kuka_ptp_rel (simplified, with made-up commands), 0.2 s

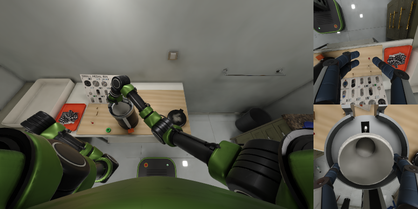R joints -44 38 75 36 -94 122, 481 258 1119, 0 -1 -100, 36 -93 1, 122, tips 0 -70 146, 12 69 147, -12 69 147. L joints 55 2 134 -14 -94 -162, 291 561 1141, 5 5 -100, 21 98 6, 30, tips 0 24 145, 12 -23 146, -12 -23 147. Torso joints 771. Base. Head 0 58. Camera 102 2 1762, 53 0 -85, 0 -100 0

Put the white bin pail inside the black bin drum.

R: PTP_REL {A1 -0.01, A2 -0.11, A3 0.24, A4 0.00, A5 -0.07, A6 0.06}
R: GRIP(107.0)
L: PTP_REL {A1 0.03, A2 -0.08, A3 0.14, A4 0.03, A5 -0.03, A6 -0.03}
L: GRIP(30.3)
